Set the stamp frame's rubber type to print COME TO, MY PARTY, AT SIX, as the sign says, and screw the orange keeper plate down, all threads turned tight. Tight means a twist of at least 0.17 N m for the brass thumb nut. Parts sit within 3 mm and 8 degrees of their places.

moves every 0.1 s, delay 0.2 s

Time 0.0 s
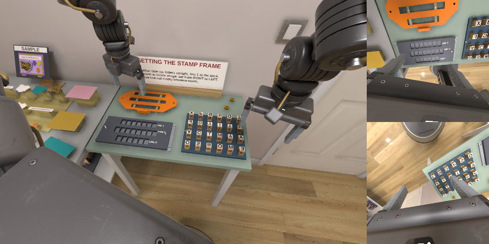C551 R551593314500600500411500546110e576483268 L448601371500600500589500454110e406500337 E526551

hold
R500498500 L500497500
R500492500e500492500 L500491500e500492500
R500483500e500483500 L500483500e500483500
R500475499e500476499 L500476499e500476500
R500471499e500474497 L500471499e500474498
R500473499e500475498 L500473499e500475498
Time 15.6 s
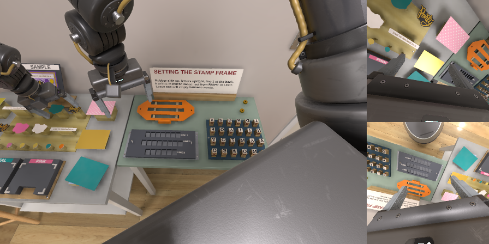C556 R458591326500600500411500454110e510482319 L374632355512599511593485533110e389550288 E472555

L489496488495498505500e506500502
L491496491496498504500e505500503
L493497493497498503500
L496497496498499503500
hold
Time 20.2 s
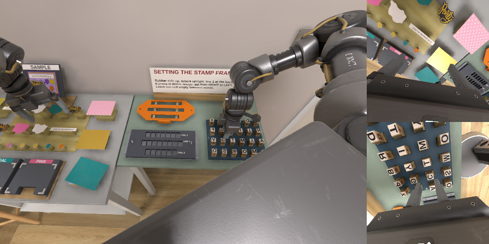C556 R543657342500600500495500400033e594556349 L367630348500600500593500537110e393548290 E472555

R499507497
R500514496
R501517495501499499500
R501514496
R500509497
R500504499
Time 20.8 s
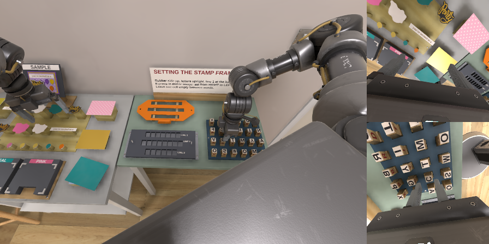C556 R543662341500600500495500400033e593559349 L367630348500600500593500537110e393548290 E472555

R500502499
hold
hold
hold
R500509500
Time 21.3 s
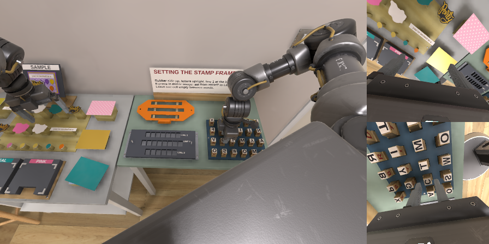C556 R543665340501600501496501400033e592561350 L367630348500600500593500537110e393548290 E472555

R500519501
R500521500
R500516500
R500509500
hold
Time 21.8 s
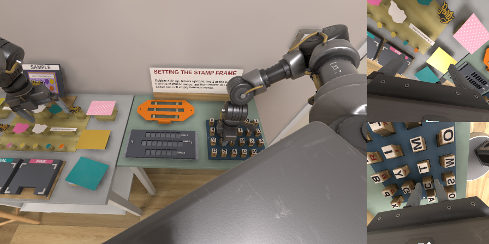C556 R543672340501600500496500400033e591565349 L367630348500600500593500537110e393548290 E472555

hold
R500499500500500500467
hold
R500500500
hold
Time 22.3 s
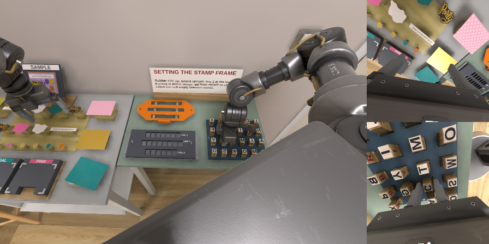C556 R543672340501600501496501400023e591566349 L367630348500600500593500537110e393548290 E472555

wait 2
R500490499
R499479500500498500500e502485502
R497466501500490500500e503476503
R494462501500479500500
R485471502499465500500
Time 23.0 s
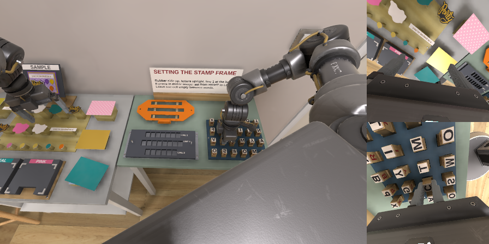C556 R543669340500600501496501400020e591563349 L367630348500600500593500537110e393548290 E472555

R476486504499455499500
R470497506500449499500e467497514
R468501506500448500500e466497513
R469502506500448500500e466497511
R469502506500448500500
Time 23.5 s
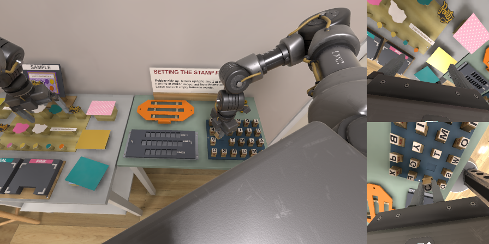C556 R534657342501600500555500416020e584556354 L367630348500600500593500537110e393548291 E472555

R470502505500449500500
R469502505500448500500
R468502506500448500500e467497506
R468503506500448500500e466495505
R469502506500448500500
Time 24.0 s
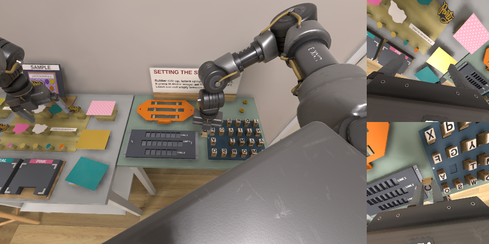C556 R519659345501600500600499490020e567556358 L367630348500600500593500537110e393548291 E472555

R470502505500448500500
R470502505500448500500
R469502506500447500500e466496499
R470502506500449500500e471496499
R472502505500454500500e477504498
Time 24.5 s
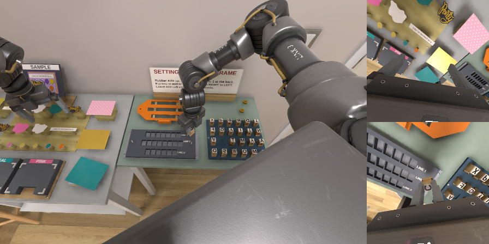C556 R504660348501600501570499571020e551554360 L367630348500600500593500537110e393548290 E472555

R481502503499467500500e484507498
R488499502500479500500
R495501501500489500500
R497500500500494501500
hold
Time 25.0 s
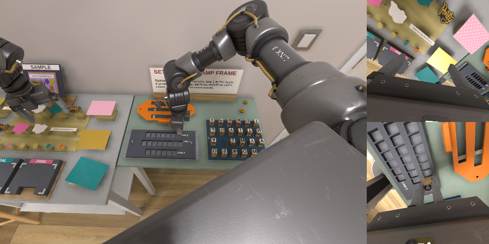C556 R492661350501600501508499600020e539554359 L367630348500600500593500537110e393548290 E472555

R500500500500499500500
R500500500
hold
hold
R498509500
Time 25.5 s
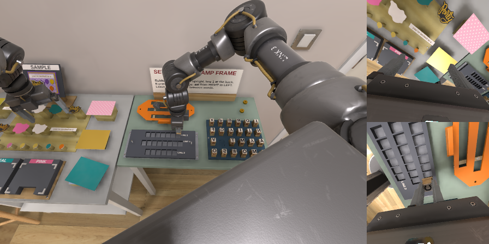C556 R491661351500600500505500600020e539554359 L367630348500600500593500537110e393548290 E472555

R496518500
R497522500
R499517500
R500513500
R500509500
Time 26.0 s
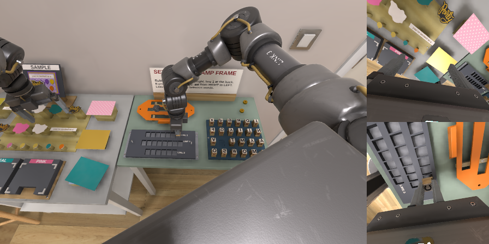C556 R490667351501600500505500600020e537560358 L367630348500600500593500537110e393548290 E472555

R500508500
R501508499
hold
R500502500
hold
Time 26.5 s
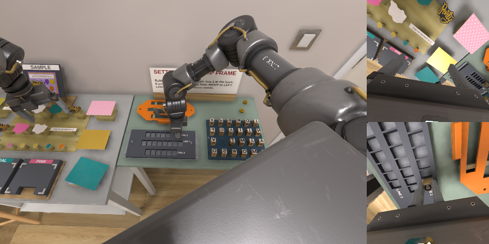C556 R490672351501600501505499600020e536563358 L367630348500600500593500537110e393548290 E472555

hold
hold
R500501500500500500513
hold
hold
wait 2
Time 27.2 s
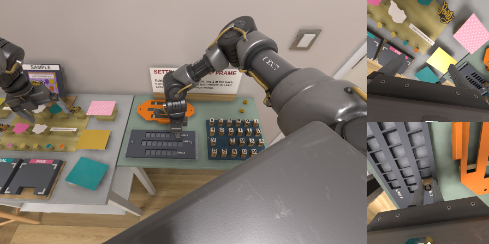C556 R490672351500600500505500600024e536563358 L367630348500600500593500537110e393548290 E472555

hold
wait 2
R500492500
R502483498
R513476493
R527477485
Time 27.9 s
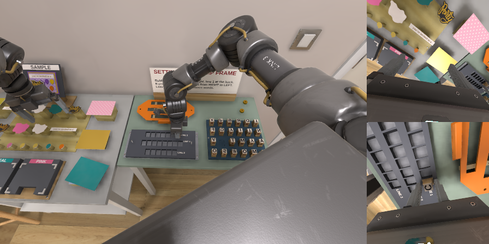C556 R490670351500600500505500600033e536562358 L367630348500600500593500537110e393548290 E472555

R541486477e533489504
R551497471e542498503
R556503468e549512499
R556504468e553517496
R552503470e547513494
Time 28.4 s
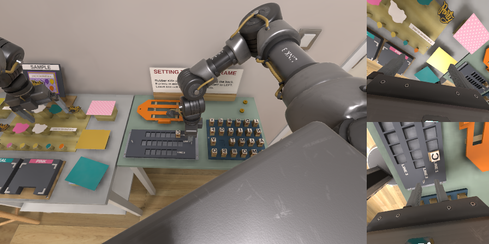C556 R510664339500600501505499600033e555558360 L367630348500600500593500537110e393548290 E472555

R546503473e543511493
R533502480e535513492
R520502488
R510501495
R504501498
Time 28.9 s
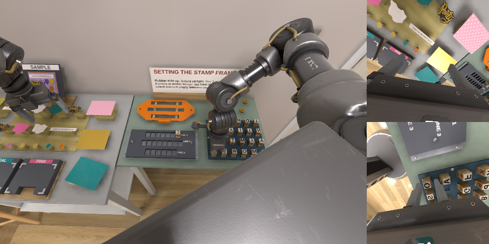C556 R529665328500600501505499600033e572563356 L367630348500600500593500537110e393548291 E472555

R501500499
hold
hold
hold
R500509501
R500518501
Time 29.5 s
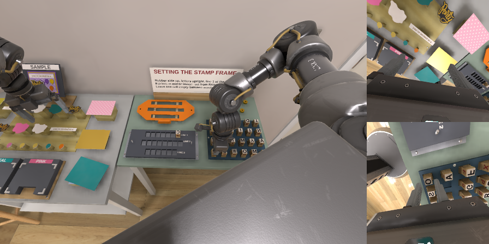C556 R531665326500600500505500600033e575564355 L367630348500600500593500537110e393548290 E472555

R500521501
R500516500
R500509500
hold
R500500499
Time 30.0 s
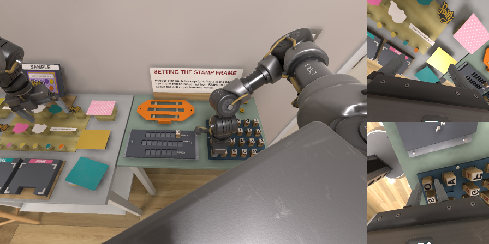C556 R531672327501600500505500600033e575569354 L367630348500600500593500537110e393548290 E472555

R500499499500500500467
hold
R500500500
hold
hold
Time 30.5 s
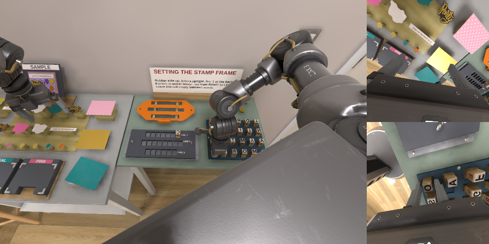C556 R531672327500600500505500600032e575570354 L367630348500600500593500537110e393548290 E472555

hold
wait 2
R500489500
R498477501
R489464505
R478460510
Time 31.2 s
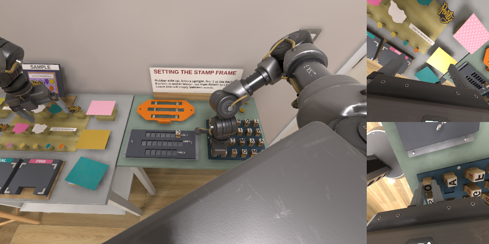C556 R531671327500600500505500600020e575569354 L367630348500600500593500537110e393548290 E472555

R459472520e463475511
R444492528e449488509
R435504532e444498506
R433506533e445499503
R437505532
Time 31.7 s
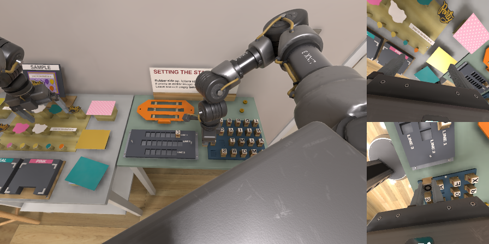C556 R517658334501600500505500600020e563559359 L367630348500600501593500537110e393548291 E472555

R444504528
R459503520
R474502513
R488501507
R494501503
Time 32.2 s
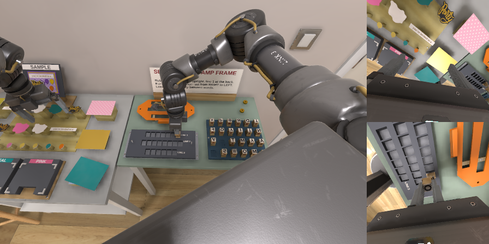C556 R488661349501600500505500600020e538559359 L367630348500600500593500537110e393548290 E472555

R497501501
hold
hold
hold
hold
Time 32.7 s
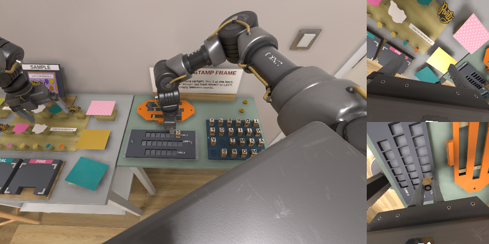C556 R484661351500600500505500600020e535560358 L367630348500600500593500537110e393548290 E472555

R501509500
R501518500
R501521500
R500517501
R500513500
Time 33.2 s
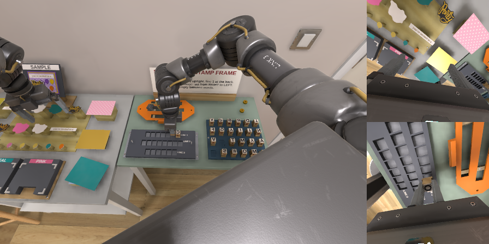C556 R484666351501600500505500600020e535562358 L367630348500600500593500537110e393548291 E472555

R500510499
R500508499
R500508500
R500505500
hold
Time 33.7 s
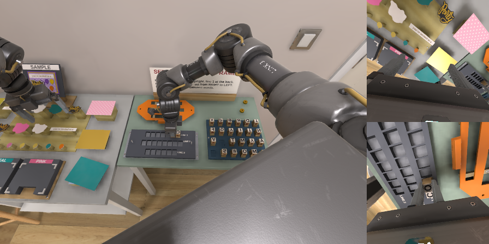C556 R484671351500600501505499600020e534567357 L367630348500600500593500537110e393548290 E472555

hold
R500501500499500500513
hold
hold
hold
hold
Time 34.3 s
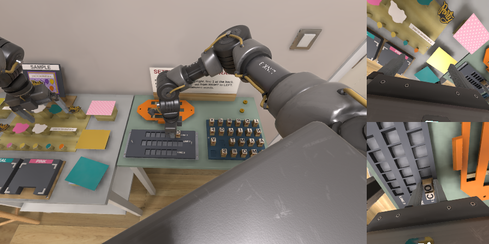C556 R484672351501600500505500600033e534568357 L367630348500600500593500537110e393548290 E472555

hold
R500490500
R503480499
R518474498
R536477495
R554486493
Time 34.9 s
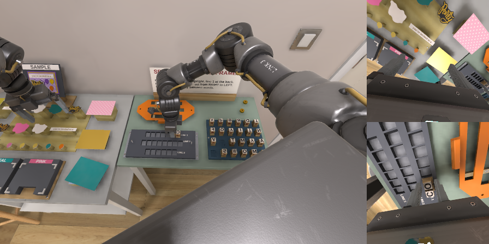C556 R485668351500600500505500600033e537564358 L368630348500600500593500537110e393548290 E472555

R565496491500500500500e559492503
R570502491e563494499
R570502491e566496494
R569503490
R568502490
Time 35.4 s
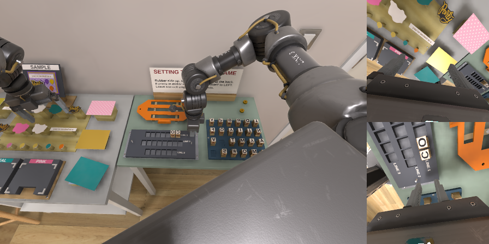C556 R510663347500600500505500600033e559560359 L367630348500600500593500537110e393548290 E472555

R569503490
R568503491
R565503491e569500465
R558501492
R544501494
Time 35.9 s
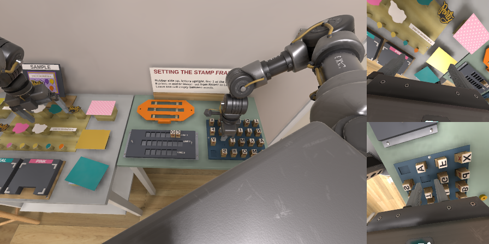C556 R545664342500600500505500600033e594559349 L367630348500600500593500537110e393548290 E472555

R528501496
R513501498
R507500499
hold
hold
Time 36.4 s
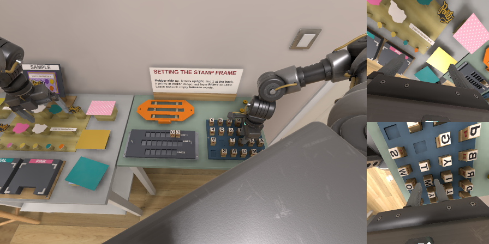C556 R564665339500600500505500600033e613558336 L367630348500600500593500537110e393548291 E472555

R500500500
hold
hold
R499510500
R500519500
